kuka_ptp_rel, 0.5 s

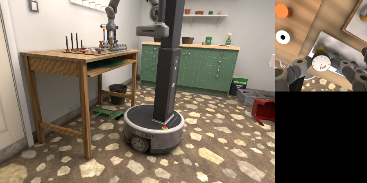R joints -35 24 -23 127 6 35 44, 471 88 934, 2 -3 -100, 60 -80 4, 37, tips 0 -31 175, 30 98 176, 0 29 177, -30 98 176. Torso joints 802. Base. Camera -606 1357 999, 49 -81 -32, -85 -52 5

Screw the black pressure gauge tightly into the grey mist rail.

PTP_REL {A1 -11.50, A2 4.70, A3 -14.04, A4 -1.97, A5 10.81, A6 6.43, A7 44.23}
GRIP(21.9)
